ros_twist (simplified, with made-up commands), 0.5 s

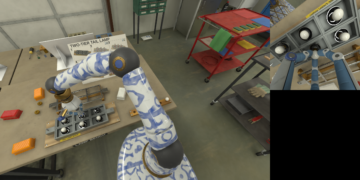R 397 371 929, 0 0 -100, 81 59 0, 17, tips 0 -16 145, 15 8 145, -15 8 145. Base. Camera 12 132 1548, 59 -16 -79, -26 -97 0

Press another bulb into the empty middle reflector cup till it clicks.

twist: {linear: {x: 0.000, y: 0.000, z: -0.020}, angular: {x: 0.00, y: 0.00, z: 0.00}}
gripper: {position: 0.002}
thumb: {thumb_x: 0.000, thumb_y: 0.000, thumb_z: 0.000}
index: {index_x: 0.001, index_y: 0.003, index_z: 0.001}
middle: {middle_x: 0.000, middle_y: 0.000, middle_z: 0.000}
cmd_vel: {linear: {x: 0.000, y: 0.000}, angular: {z: 0.000}}
